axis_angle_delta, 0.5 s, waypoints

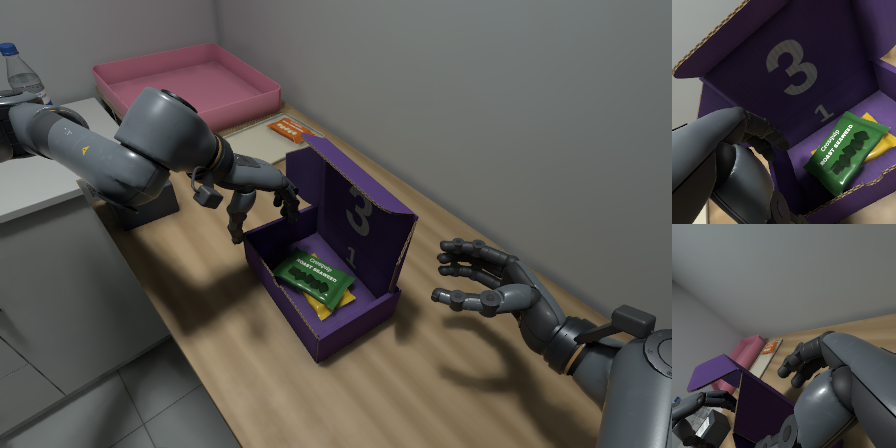R 588 -204 182, -44 88 -16, 89 43 -13, 67, tips 17 5 124, 27 88 125, 6 89 125, -16 89 121. L 499 65 127, 0 -1 -100, -99 11 0, 76, tips 16 0 124, 28 -93 125, 6 -93 125, -17 -93 121. Base. Camera 258 -290 551, 54 46 -70, 70 -71 8

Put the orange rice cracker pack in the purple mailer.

right position: 0.0 0.0 -0.1; rotation: -0.67 -0.74 -0.10 0.4; gripper: 6.7; thumb: 0.0 0.0 0.0; index: 0.0 0.0 0.0; middle: 0.0 0.0 0.0; ring: 0.0 0.0 0.0
left position: 0.4 8.2 0.5; rotation: 0.04 0.04 1.00 6.4; gripper: 7.7; thumb: 0.0 0.0 0.0; index: 0.0 -0.1 0.0; ring: 0.0 0.1 0.0
